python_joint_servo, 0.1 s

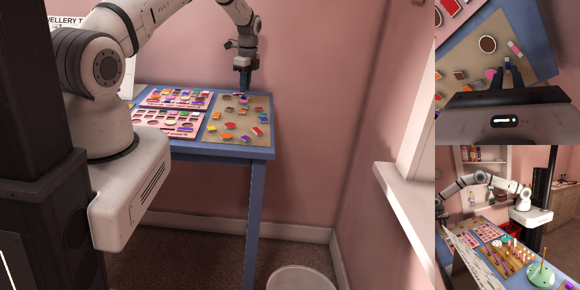R joints 18 64 58 0 59 95, 732 -217 826, -1 1 -100, 92 -39 -1, 19. Torso joints 500. Base. Camera -483 -346 1229, 87 16 -47, 20 -98 2
arm.servo_j([0.313, 1.110, 1.018, 0.002, 1.027, 1.659])
arm.gripper.move(0.019)
torso.move(0.500)
base.move(0.000, 0.000, 0.000)

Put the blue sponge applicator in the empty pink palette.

arm.servo_j([0.310, 1.109, 1.026, -0.001, 1.013, 1.663])
